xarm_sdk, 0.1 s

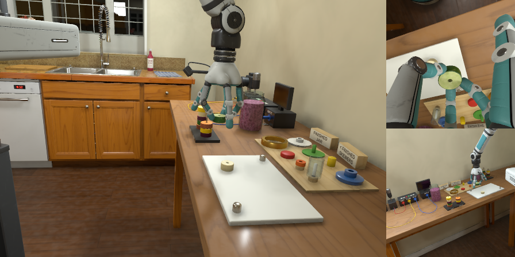R 531 310 148, 0 -1 -100, 77 64 0, 31, tips 0 -25 145, 97 -32 141, 14 18 146, -13 19 146, -96 -31 142. Camera 624 -451 341, -21 93 -30, 97 23 5
arm.set_servo_cartesian([531.1, 310.3, 147.5, -179.8, 0.2, 129.9])
arm.set_gripper_position(166)
arm.move_thumb(0.0, -24.5, 145.4)
arm.move_index(97.3, -32.0, 141.5)
arm.move_middle(13.6, 18.3, 145.9)
arm.move_ring(-13.4, 18.6, 146.0)
arm.move_little(-96.2, -31.0, 141.7)

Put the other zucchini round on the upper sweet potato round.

arm.set_servo_cartesian([513.7, 360.3, 155.3, -179.9, -0.1, 129.9])
arm.set_gripper_position(87)
arm.move_thumb(0.0, -11.2, 138.6)
arm.move_index(95.9, -31.5, 142.4)
arm.move_middle(6.3, 8.5, 140.1)
arm.move_ring(-5.8, 8.8, 140.0)
arm.move_little(-91.2, -30.0, 144.7)
